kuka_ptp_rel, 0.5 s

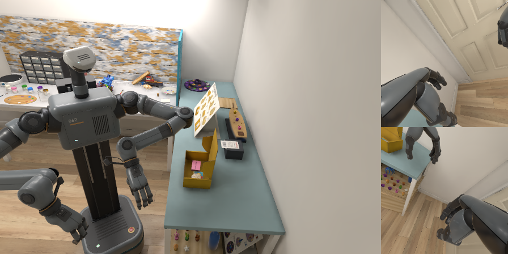R joints 38 69 -37 125 70 -67 18, 535 -166 1038, -7 -6 -100, 76 65 -9, 21, tips 17 28 124, 25 65 125, 6 65 124, -14 66 121. L joints 64 63 -72 135 31 -84 93, 527 73 1063, 16 0 -99, -99 -4 -16, 70, tips 16 -4 123, 27 -90 125, 6 -90 125, -16 -90 121. Torso joints 707. Base. Camera 1120 -104 1838, -68 47 -56, 53 85 7

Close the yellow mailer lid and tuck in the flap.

R: GRIP(20.4)
L: GRIP(70.0)
SET_base({forward 0.0, left 0.0, turn_left 18.46})
